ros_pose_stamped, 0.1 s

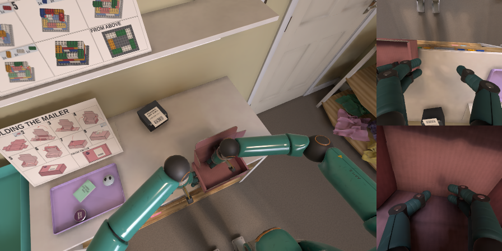R 513 -37 23, 18 0 -98, -23 97 -4, 32, tips 0 -25 146, 12 25 147, -12 24 147. L 437 169 153, -1 -1 -100, 0 100 -1, 69, tips 0 44 146, 12 -43 147, -12 -43 147. Base. Camera 285 199 891, 45 -19 -87, -41 -91 -1
right_pose: {position: {x: 0.5128, y: -0.0372, z: 0.0233}, orientation: {x: -0.117, y: 0.989, z: -0.009, w: 0.090}}
right_gripper: {position: 0.0325}
right_thumb: {thumb_x: 0.0000, thumb_y: -0.0253, thumb_z: 0.1457}
right_index: {index_x: 0.0115, index_y: 0.0247, index_z: 0.1467}
right_middle: {middle_x: -0.0115, middle_y: 0.0239, middle_z: 0.1468}
left_pose: {position: {x: 0.4374, y: 0.1692, z: 0.1528}, orientation: {x: 0.002, y: -1.000, z: 0.003, w: 0.003}}
left_gripper: {position: 0.0693}
left_thumb: {thumb_x: 0.0000, thumb_y: 0.0436, thumb_z: 0.1456}
left_index: {index_x: 0.0115, index_y: -0.0428, index_z: 0.1465}
left_middle: {middle_x: -0.0115, middle_y: -0.0427, middle_z: 0.1465}
base: {forward: 0.0000, left: 0.0000, turn_left: 0.000}

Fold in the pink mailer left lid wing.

right_pose: {position: {x: 0.5358, y: -0.0372, z: 0.0203}, orientation: {x: -0.116, y: 0.989, z: -0.010, w: 0.090}}
right_gripper: {position: 0.0332}
right_thumb: {thumb_x: 0.0000, thumb_y: -0.0256, thumb_z: 0.1458}
right_index: {index_x: 0.0115, index_y: 0.0256, index_z: 0.1470}
right_middle: {middle_x: -0.0115, middle_y: 0.0237, middle_z: 0.1468}
left_pose: {position: {x: 0.4376, y: 0.1692, z: 0.1508}, orientation: {x: 0.002, y: -1.000, z: 0.003, w: 0.005}}
left_thumb: {thumb_x: 0.0000, thumb_y: 0.0439, thumb_z: 0.1456}
left_index: {index_x: 0.0115, index_y: -0.0431, index_z: 0.1466}
left_middle: {middle_x: -0.0115, middle_y: -0.0430, middle_z: 0.1465}
base: {forward: 0.0001, left: 0.0000, turn_left: 0.000}
